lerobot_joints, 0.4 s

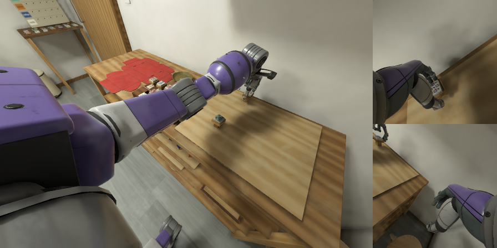R joints 68 54 -6 101 59 -90 5, 551 -371 951, 0 0 -100, 99 17 0, 46, tips 15 16 124, 23 77 125, 6 77 125, -10 40 66. L joints 96 10 -31 47 25 -68 14, 752 152 857, 0 0 -100, -100 3 0, 54, tips 15 -13 124, 24 -81 126, 6 -81 125, -10 -40 66. Torso joints 356. Base. Head 41 50. Camera 165 50 1230, 49 42 -77, 65 -76 0
{"right_j1.pos": 68.1, "right_j2.pos": 53.8, "right_j3.pos": -6.4, "right_j4.pos": 100.7, "right_j5.pos": 59.1, "right_j6.pos": -89.9, "right_j7.pos": 4.6, "right_grip.pos": 48, "right_thumb_x.pos": 14.7, "right_thumb_y.pos": 15.8, "right_thumb_z.pos": 124.3, "right_index_x.pos": 23.3, "right_index_y.pos": 76.7, "right_index_z.pos": 125.4, "right_middle_x.pos": 6.0, "right_middle_y.pos": 77.3, "right_middle_z.pos": 125.4, "right_ring_x.pos": -9.8, "right_ring_y.pos": 40.1, "right_ring_z.pos": 65.6, "left_j1.pos": 96.0, "left_j2.pos": 9.7, "left_j3.pos": -31.4, "left_j4.pos": 46.5, "left_j5.pos": 24.5, "left_j6.pos": -68.0, "left_j7.pos": 14.2, "left_grip.pos": 56, "left_thumb_x.pos": 15.1, "left_thumb_y.pos": -12.6, "left_thumb_z.pos": 124.5, "left_index_x.pos": 23.7, "left_index_y.pos": -81.1, "left_index_z.pos": 125.6, "left_middle_x.pos": 6.0, "left_middle_y.pos": -81.3, "left_middle_z.pos": 125.1, "left_ring_x.pos": -9.9, "left_ring_y.pos": -40.2, "left_ring_z.pos": 66.0, "t1.pos": 355.7, "forward.pos": 0.0, "left.pos": 0.0, "turn_left.pos": 0.0, "pan.pos": 40.9, "tilt.pos": 50.1}

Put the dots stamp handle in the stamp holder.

{"right_j1.pos": 68.1, "right_j2.pos": 53.8, "right_j3.pos": -6.4, "right_j4.pos": 100.7, "right_j5.pos": 59.1, "right_j6.pos": -89.9, "right_j7.pos": 4.6, "right_grip.pos": 49, "right_thumb_x.pos": 14.9, "right_thumb_y.pos": 15.9, "right_thumb_z.pos": 124.3, "right_index_x.pos": 23.1, "right_index_y.pos": 76.0, "right_index_z.pos": 125.4, "right_middle_x.pos": 5.9, "right_middle_y.pos": 76.5, "right_middle_z.pos": 125.4, "right_ring_x.pos": -9.8, "right_ring_y.pos": 40.1, "right_ring_z.pos": 65.7, "left_j1.pos": 96.0, "left_j2.pos": 9.8, "left_j3.pos": -31.3, "left_j4.pos": 46.5, "left_j5.pos": 24.8, "left_j6.pos": -67.9, "left_j7.pos": 13.6, "left_grip.pos": 40, "left_thumb_x.pos": 15.2, "left_thumb_y.pos": -19.9, "left_thumb_z.pos": 124.5, "left_index_x.pos": 23.7, "left_index_y.pos": -71.4, "left_index_z.pos": 125.7, "left_middle_x.pos": 6.0, "left_middle_y.pos": -72.6, "left_middle_z.pos": 125.1, "left_ring_x.pos": -9.9, "left_ring_y.pos": -40.2, "left_ring_z.pos": 66.1, "t1.pos": 355.7, "forward.pos": 0.0, "left.pos": 0.0, "turn_left.pos": 0.0, "pan.pos": 40.8, "tilt.pos": 50.1}
